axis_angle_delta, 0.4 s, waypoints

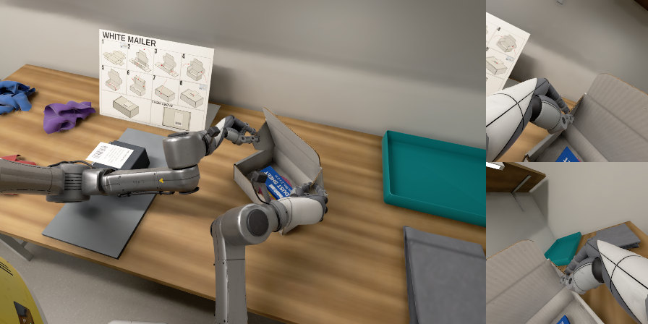R 690 -84 167, 76 44 -48, 53 -85 6, 0, tips 19 50 132, 17 66 137, 7 48 68, -11 47 60. L 706 129 164, 69 -54 -48, -64 -77 -5, 0, tips 18 -48 132, 16 -66 137, 7 -48 68, -11 -47 60. Base. Camera 266 -282 754, 45 47 -76, 74 -67 3

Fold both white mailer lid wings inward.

right position: -2.4 0.3 -4.9; rotation: 0.11 -0.83 0.55 2.8; thumb: 0.4 3.2 -1.9; index: 1.0 -4.8 -2.6; middle: 0.0 0.0 0.0; ring: 0.0 0.0 0.0
left position: -2.5 -0.1 -4.7; rotation: -0.14 -0.75 -0.64 3.7; thumb: 0.3 -3.2 -1.8; index: 1.0 4.6 -2.5; middle: 0.0 0.0 0.0; ring: 0.0 0.0 0.0
base: 0.0 0.0 0.0
